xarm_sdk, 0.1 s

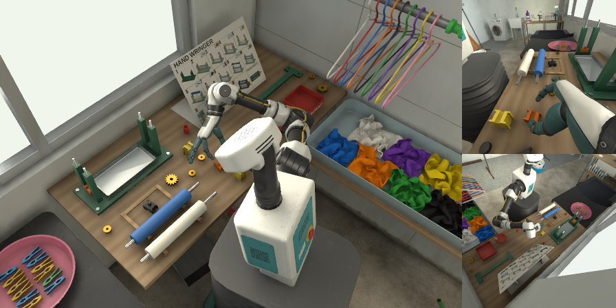R 360 -280 70, -55 28 -78, 45 90 0, 81, tips 15 18 124, 21 75 125, 4 152 103, -17 145 97, -38 121 88. Base. Camera -110 548 1255, 28 -56 -78, -89 -45 0
arm.set_servo_cartesian([360.0, -280.0, 70.1, 179.7, -38.3, 153.8])
arm.set_gripper_position(714)
arm.move_thumb(15.4, 18.1, 124.1)
arm.move_index(21.1, 75.4, 125.3)
arm.move_middle(4.4, 152.3, 102.6)
arm.move_ring(-17.4, 145.0, 97.2)
arm.move_little(-37.6, 121.1, 88.0)
base.move(0.0, 0.0, 0.0)

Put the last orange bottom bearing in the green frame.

arm.set_servo_cartesian([360.5, -280.1, 56.3, 179.7, -38.0, 153.8])
arm.set_gripper_position(712)
arm.move_thumb(14.9, 18.2, 124.2)
arm.move_index(21.1, 75.5, 125.3)
arm.move_middle(4.4, 153.0, 101.8)
arm.move_ring(-17.4, 145.1, 97.2)
arm.move_little(-38.2, 122.5, 85.9)
